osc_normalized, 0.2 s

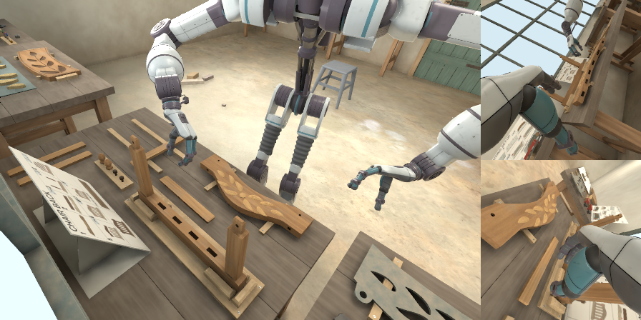R 536 -247 843, 42 -8 -90, 19 98 0, 54, tips 21 21 153, 33 95 155, 9 95 155. L 299 411 807, 73 -24 -64, -25 78 -58, 119, tips 21 14 152, 33 -129 154, 9 -130 154. Base. Camera 1083 277 1465, -69 -33 -65, -49 87 7

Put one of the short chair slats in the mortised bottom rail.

[-0.124, -0.269, -0.052, 0.035, 0.173, 0.004, 0.08, 0.000, 0.000, 0.000, 0.000, 0.000, 0.000, 0.000, 0.000, 0.000, 0.000, 0.000, 0.000, 0.000, 0.000, 0.000, -1.00, 0.000, 0.000, 0.000, 0.000, 0.000, 0.000, 0.000, 0.000, 0.000, 0.000, 0.000, 0.000]
